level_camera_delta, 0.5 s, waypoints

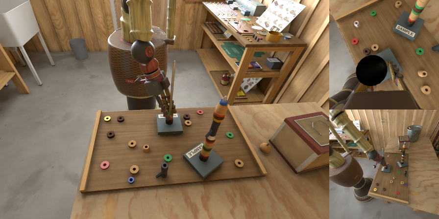R 40 529 534, 37 92 -13, -35 1 -94, 31. Camera 622, 3 69 72, 100 -4 0

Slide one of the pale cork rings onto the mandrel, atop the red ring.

R500501500500500500511
